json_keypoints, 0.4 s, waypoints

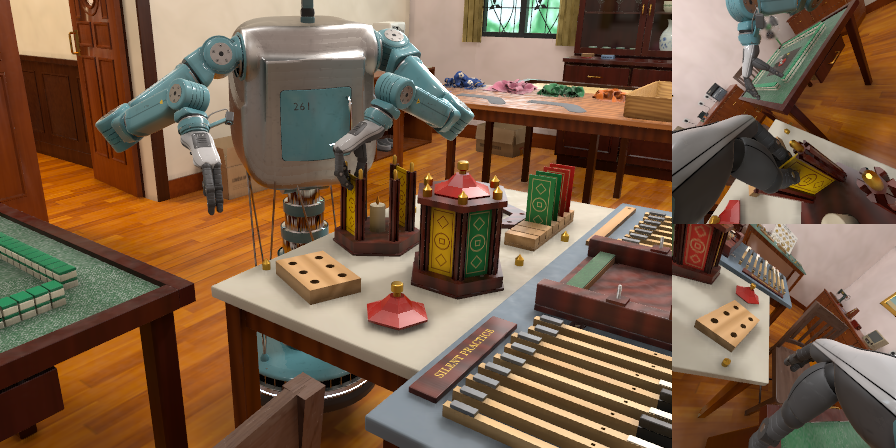R 474 -346 150, 0 0 -100, 100 0 0, 96, tips 15 -12 123, 21 106 124, 4 106 125. L 478 -38 152, 2 0 -100, -15 99 -1, 3, tips 15 -33 125, 21 -49 125, 4 -54 126. Base. Camera 1723 -533 544, -88 32 -34, 35 94 -1
{"right": {"points": [474.1, -345.7, 270.0, 415.8, -345.9, 150.1, 531.8, -345.8, 149.8], "thumb": [15.0, -12.0, 123.1], "index": [21.2, 105.6, 124.3], "middle": [4.0, 106.3, 125.3]}, "left": {"points": [475.6, -37.9, 272.3, 476.4, -26.9, 152.2, 479.8, -50.0, 152.4], "thumb": [14.7, -33.1, 125.1], "index": [21.4, -49.1, 125.2], "middle": [3.7, -53.6, 125.8]}, "base": [0.0, 0.0, 0.000]}

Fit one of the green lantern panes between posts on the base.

{"right": {"points": [474.1, -345.7, 269.8, 415.8, -346.0, 149.9, 531.8, -345.9, 149.6]}, "left": {"points": [475.6, -37.9, 272.5, 475.1, -18.7, 152.4, 481.1, -58.5, 152.7], "thumb": [14.8, -29.6, 123.9], "index": [21.3, -63.8, 125.7], "middle": [3.7, -63.6, 125.8]}, "base": [0.0, -0.1, 0.000]}
